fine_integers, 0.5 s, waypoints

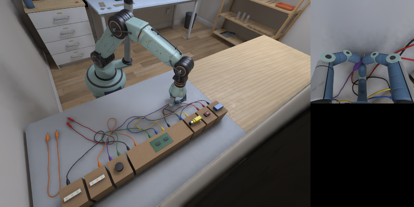R 527 220 5, 1 0 -100, 100 -8 1, 10, tips 0 -13 132, 6 5 131, -16 10 131. Base. Camera 885 -190 636, -50 38 -78, 54 84 6
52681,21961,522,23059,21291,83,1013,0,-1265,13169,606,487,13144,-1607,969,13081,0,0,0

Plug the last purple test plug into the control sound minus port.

56182,20383,400,22965,21418,90,647,0,-1048,13099,506,287,13044,-1546,889,13051,-44,-41,1
